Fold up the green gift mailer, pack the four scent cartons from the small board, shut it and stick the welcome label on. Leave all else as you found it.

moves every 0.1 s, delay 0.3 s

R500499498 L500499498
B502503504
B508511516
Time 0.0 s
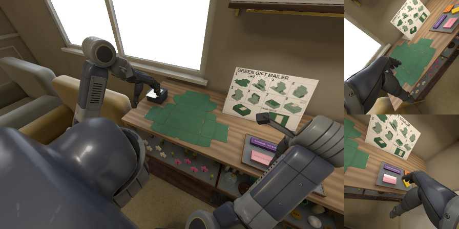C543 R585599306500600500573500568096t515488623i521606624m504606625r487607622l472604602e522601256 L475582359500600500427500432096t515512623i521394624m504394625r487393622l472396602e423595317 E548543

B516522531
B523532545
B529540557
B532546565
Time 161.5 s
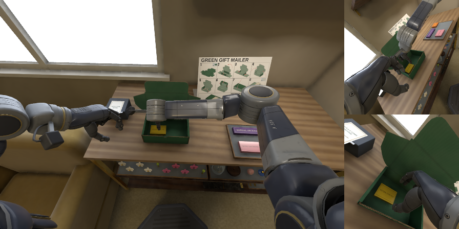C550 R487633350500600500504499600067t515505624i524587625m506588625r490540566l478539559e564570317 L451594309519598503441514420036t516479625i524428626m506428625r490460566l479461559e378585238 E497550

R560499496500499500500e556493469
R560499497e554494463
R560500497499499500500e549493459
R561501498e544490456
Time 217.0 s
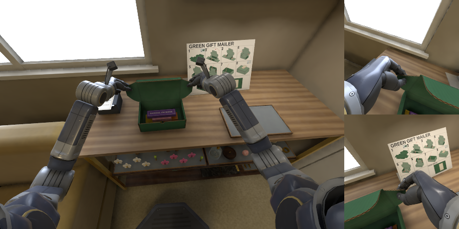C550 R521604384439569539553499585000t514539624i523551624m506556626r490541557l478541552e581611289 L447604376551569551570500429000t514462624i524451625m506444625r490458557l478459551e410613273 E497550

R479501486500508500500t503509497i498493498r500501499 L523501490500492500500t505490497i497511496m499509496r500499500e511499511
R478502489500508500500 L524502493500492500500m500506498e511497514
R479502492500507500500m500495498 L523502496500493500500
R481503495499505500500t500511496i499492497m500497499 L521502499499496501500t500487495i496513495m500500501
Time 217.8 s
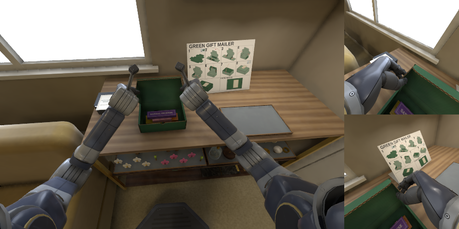C550 R512603375455569557577498564001t518539624i523557626m506552625r490543556l478542551e570612294 L458603370532569565589501454001t519462624i525443628m506449624r490457556l478459551e420614279 E497550

R494520483501496496500 L511521484500505504500
R495523484501495496500t495509497i498486496m500497499 L510524486500505504500t496489496m500501499
R496524486501494496500 L509525488499506504500e500512477
R497523489500494497500 L507524490499506504500t496490496m500503498e499511477
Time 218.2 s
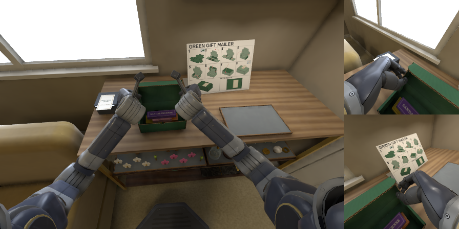C550 R512606370458568560578493562002t518540624i524561626m506553625r490543556l478542551e570616290 L459606364528568568590507457002t519461624i525440628m506448625r490457556l478459551e421618276 E497550

R497521491501495497500 L505522491500505504500e501511476
R497520490501496497500t496511496m499500500 L505521491500504503500
R496515492500497497500 L505517493499504502500
R495509496 L505511497499503501500
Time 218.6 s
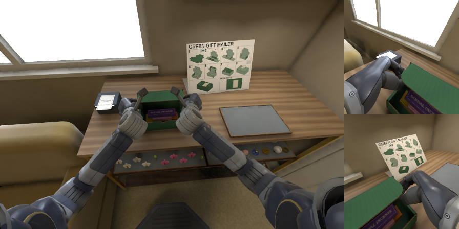C550 R513614364460568562576486564003t517538624i525561627m506552624r490543556l478542551e572622280 L460614358526568569588513454002t518462624i525441628m506449624r490457556l478459551e422624265 E497550

R495505498499497499500t499510496i497486495m500496498 Lt497486495i496517494
L505505500
Lm500500501
R494503499t499506498i499493498m500499499
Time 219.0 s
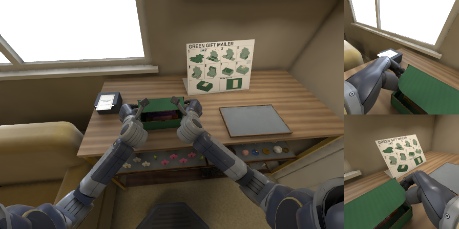C550 R514619361462567563575482564003t515539624i525561627m506552624r490543556l478542551e572625274 L460619356525567570587517453002t517463624i525442628m506451623r490457556l478459551e423627257 E497550

Rt500501500i500501500m500501500
Rt500499500i500502500m500502500 Lt498487496m500501499
Rt499498500i500503500m500503500
Rt499496500i500503500m500504500
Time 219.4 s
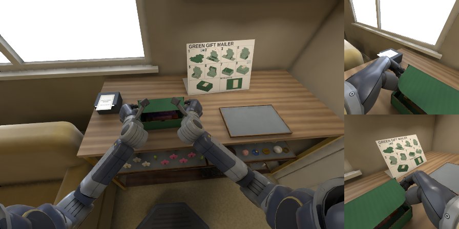C550 R514619361461567563574482565003t516538624i525561627m506551624r490543556l478542551e572625273 L460619356525567570587517453002t517463624i526442628m506451624r490457556l478459551e423627257 E497550

Rt499491500i499505499m500510501r500499502l500499501
Rt500488500i499505498m500511501r500497503l501497503
Rt500488500i499503498m500509501r500498506l501498505
Rt501491500i499500499r500499504
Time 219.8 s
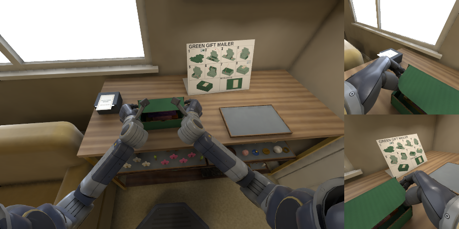C550 R514619361460568562573483566009t515536624i525565627m506555624r490543556l478542551e572625273 L460619356525567570587517453002t517463625i526442628m506451623r490457556l478459551e423627257 E497550

Rt501494500i500498501r500500503l500500502 Lt496486495i495518494m500499500
Ri500498501r500500502l500501503
Rt501501500r500500504l500500504 Lt497487496m500501500
R501501494499498500500t501504500i500499499m500499500
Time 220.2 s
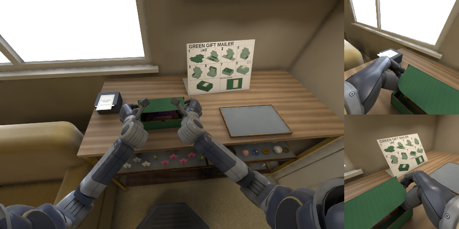C550 R513620361460568562573483566028t514524624i523569625m506566625r490540561l479539556e573625273 L460619356525567570587517453002t517463625i526442628m506451623r490457556l478459551e423627257 E497550

R508500483498495500500t501509499i500497499m500497499r500501500l501500500e506505480
R516495480496491500500t501510498i499495498m500496498r500500497l501500497
R521488485494486499500m500497499
R523484492491480498500t500497501i500501500m500503501r500500502l500500502e524492496 L503504499498502501500
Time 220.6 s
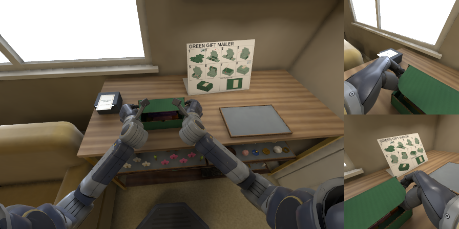C550 R514620359458568560572484568027t515525624i524568626m506565625r490540565l478539559e573626271 L460619355525567570587517453002t517464625i526443627m506452623r490457556l478459551e424627257 E497550

R523479499489476497500r500500502l500500502e527485511
R519474504489473495500i501502501r500500502e528476527
R507471507489473492500r500500501l500500501e531462546
R492468509488473489500
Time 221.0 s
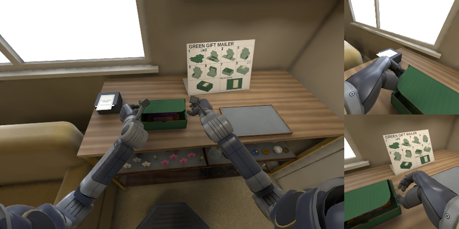C550 R522615353447574541553491584019t515531623i523565624m506564624r490540564l479539558e580626263 L460619356526567570586517452001t517464625i526444627m506452623r490457556l478459551e423627257 E497550

R475466511489475486500
R463467513490477483500
R456474515491480483500
R454483518492485484500e462446550
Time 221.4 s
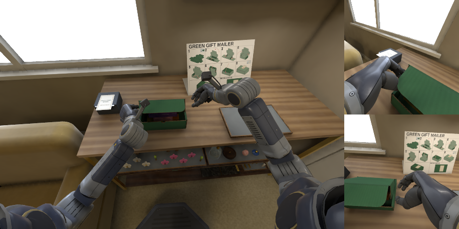C550 R523602356449586506515502599024t515527624i524566625m506566625r490540565l479539560e592610282 L460619356525567570586517452001t517464625i526444627m506452623r490457556l478459551e423627256 E497550

R454496522493491486500e456458537
R455507525495495488500e450469527
R455514527495497490500e446475520
R461515524496499491500
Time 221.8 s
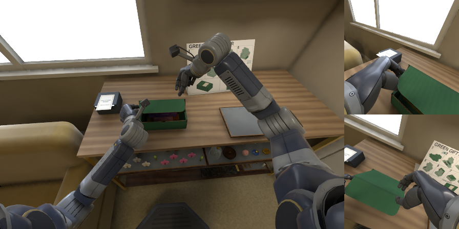C550 R505593362474595482491516598024t515527624i524566625m506566625r490540566l479539560e582584308 L460619355526567570586517452001t517464625i526444627m506452623r490457556l478459551e423627256 E497550

R479510513499500495500
hold
hold
hold
